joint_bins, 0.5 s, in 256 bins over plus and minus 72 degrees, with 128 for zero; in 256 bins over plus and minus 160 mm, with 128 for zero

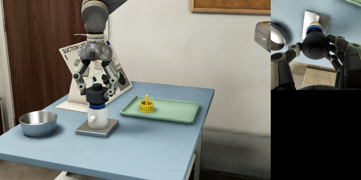R joints 3 64 28 66 -48 66 -169, 740 143 1012, 0 0 -100, -100 1 0, 75, tips 0 -50 176, 30 38 178, 0 49 178, -30 38 178. Torso joints 957. Base. Camera 495 1316 1394, 9 -95 -31, -100 -9 1

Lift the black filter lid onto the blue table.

110 136 124 119 131 126 164 101 128 128 128 128 128 128 128 128 128 128 128 128 128 128 128 128
